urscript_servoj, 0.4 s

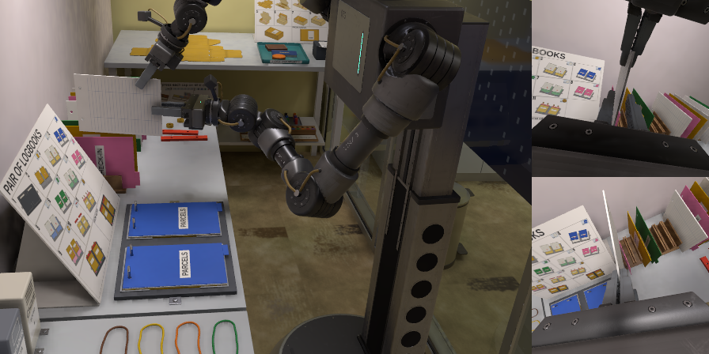R joints 120 5 -118 101 -71 -8 18, 613 -97 1159, 55 -14 -82, -25 -97 0, 2. L joints 26 -7 -67 100 59 -33 -11, 577 -89 1095, 97 -26 0, -26 -97 -1, 20. Torso joints 826. Base. Camera 613 1293 1616, -20 -87 -46, -98 20 5
servoj([2.1024, 0.0815, -2.0575, 1.7583, -1.2387, -0.1371, 0.3188]) # right
rq_move(250) # right
servoj([0.4582, -0.1207, -1.1723, 1.7505, 1.0311, -0.5766, -0.1849]) # left
rq_move(208) # left
set_torso([0.826])
set_base([0.000, 0.000, 0.0000])

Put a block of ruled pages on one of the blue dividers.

servoj([2.1028, 0.0808, -2.0574, 1.7567, -1.2389, -0.1372, 0.3179]) # right
rq_move(255) # right
servoj([0.4641, -0.1225, -1.1662, 1.7348, 1.0170, -0.5775, -0.1700]) # left
rq_move(254) # left
set_base([0.000, 0.000, -0.0004])
